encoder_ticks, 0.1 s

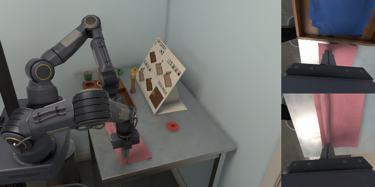R joints 20 49 34 114 -67 50 -37, 413 -148 38, 0 0 -100, 99 15 0, 2. L joints 26 56 48 120 -79 59 -4, 374 117 39, 0 0 -100, 99 16 0, 2. Torso joints 574. Base. Camera 323 -946 900, 15 81 -56, 98 -17 2
2274,2607,2433,3340,1283,2616,1630,2,2340,2686,2591,3418,1151,2723,2005,2,574,0,0,2048

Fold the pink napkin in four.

2271,2630,2407,3353,1241,2587,1663,42,2335,2716,2563,3429,1103,2706,2043,42,574,0,0,2048
